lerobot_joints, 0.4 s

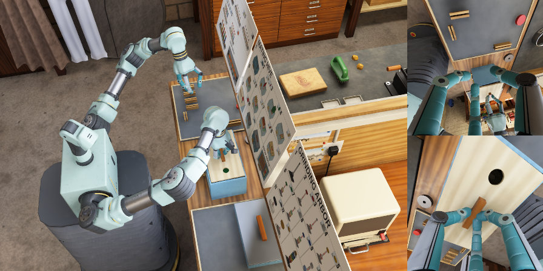R joints 119 8 -101 67 -99 113 20, 547 -10 154, 4 3 -100, -100 -2 -4, 7, tips 0 -16 145, 5 8 142, -5 8 142. L joints 117 55 -78 88 -111 131 18, 478 299 229, 15 -34 -93, 93 38 1, 34, tips 0 40 146, 15 -9 146, -15 -9 147. Torso joints 234. Base. Camera 414 -936 1527, 5 60 -80, 98 -16 -7
{"right_j1.pos": 119.1, "right_j2.pos": 8.1, "right_j3.pos": -101.0, "right_j4.pos": 67.5, "right_j5.pos": -99.3, "right_j6.pos": 112.7, "right_j7.pos": 19.9, "right_grip.pos": 5, "right_thumb_x.pos": 0.0, "right_thumb_y.pos": -16.2, "right_thumb_z.pos": 145.3, "right_index_x.pos": 5.5, "right_index_y.pos": 7.7, "right_index_z.pos": 142.2, "right_middle_x.pos": -5.2, "right_middle_y.pos": 7.8, "right_middle_z.pos": 142.0, "left_j1.pos": 117.2, "left_j2.pos": 55.1, "left_j3.pos": -78.5, "left_j4.pos": 88.0, "left_j5.pos": -110.9, "left_j6.pos": 130.8, "left_j7.pos": 18.1, "left_grip.pos": 24, "left_thumb_x.pos": 0.0, "left_thumb_y.pos": 39.9, "left_thumb_z.pos": 146.4, "left_index_x.pos": 15.4, "left_index_y.pos": -9.1, "left_index_z.pos": 146.3, "left_middle_x.pos": -15.3, "left_middle_y.pos": -9.1, "left_middle_z.pos": 146.7, "t1.pos": 233.8, "forward.pos": 0.0, "left.pos": 0.0, "turn_left.pos": 0.0}

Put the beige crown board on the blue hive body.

{"right_j1.pos": 118.7, "right_j2.pos": 8.2, "right_j3.pos": -101.2, "right_j4.pos": 67.8, "right_j5.pos": -99.3, "right_j6.pos": 112.7, "right_j7.pos": 20.1, "right_grip.pos": 8, "right_thumb_x.pos": 0.0, "right_thumb_y.pos": 7.7, "right_thumb_z.pos": 131.3, "right_index_x.pos": -14.6, "right_index_y.pos": -8.3, "right_index_z.pos": 124.9, "right_middle_x.pos": 14.2, "right_middle_y.pos": -8.3, "right_middle_z.pos": 125.5, "left_j1.pos": 117.2, "left_j2.pos": 55.1, "left_j3.pos": -78.5, "left_j4.pos": 88.0, "left_j5.pos": -110.9, "left_j6.pos": 130.8, "left_j7.pos": 18.1, "left_grip.pos": 24, "left_thumb_x.pos": 0.0, "left_thumb_y.pos": 40.5, "left_thumb_z.pos": 146.4, "left_index_x.pos": 15.6, "left_index_y.pos": -9.0, "left_index_z.pos": 146.3, "left_middle_x.pos": -15.5, "left_middle_y.pos": -9.2, "left_middle_z.pos": 146.7, "t1.pos": 233.8, "forward.pos": 0.0, "left.pos": 0.0, "turn_left.pos": 0.0}
